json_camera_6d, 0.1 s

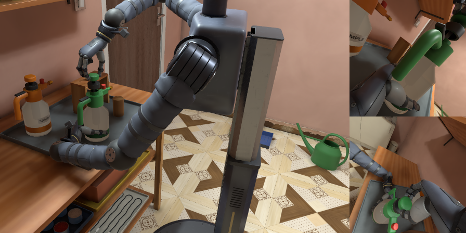R -307 -156 1181, -8 87 49, -77 26 -58, 32, tips 15 22 124, 23 68 125, 5 68 125, -10 43 56, -22 42 51. L -311 37 1289, 75 -8 65, 58 55 -60, 95, tips 15 3 125, 21 -112 119, 4 -102 127, -13 -103 123, -28 -105 101. Base. Camera 1558, 6 -87 -49
{"right": {"position": [-0.307, -0.156, 1.181], "rotation": [0.630, 0.423, -0.652, -0.773, 0.256, -0.581], "gripper": 0.032, "thumb": [0.015, 0.022, 0.124], "index": [0.023, 0.068, 0.125], "middle": [0.005, 0.068, 0.125], "ring": [-0.010, 0.043, 0.056], "little": [-0.022, 0.042, 0.051]}, "left": {"position": [-0.311, 0.037, 1.289], "rotation": [0.309, -0.834, -0.458, 0.580, 0.546, -0.604], "gripper": 0.095, "thumb": [0.015, 0.003, 0.125], "index": [0.021, -0.112, 0.119], "middle": [0.004, -0.102, 0.127], "ring": [-0.013, -0.103, 0.123], "little": [-0.028, -0.105, 0.101]}, "base": [0.000, 0.000, 0.000]}

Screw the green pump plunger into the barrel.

{"right": {"position": [-0.307, -0.144, 1.187], "rotation": [0.630, 0.423, -0.651, -0.773, 0.255, -0.581], "gripper": 0.017, "thumb": [0.018, 0.061, 0.109], "index": [0.021, 0.048, 0.119], "middle": [0.005, 0.048, 0.116], "ring": [-0.010, 0.043, 0.055], "little": [-0.021, 0.042, 0.051]}, "left": {"position": [-0.311, 0.038, 1.289], "rotation": [0.312, -0.834, -0.455, 0.579, 0.547, -0.604], "gripper": 0.080, "thumb": [0.014, -0.030, 0.126], "index": [0.021, -0.104, 0.122], "middle": [0.004, -0.077, 0.125], "ring": [-0.011, -0.097, 0.124], "little": [-0.028, -0.105, 0.101]}, "base": [0.000, 0.000, 0.000]}
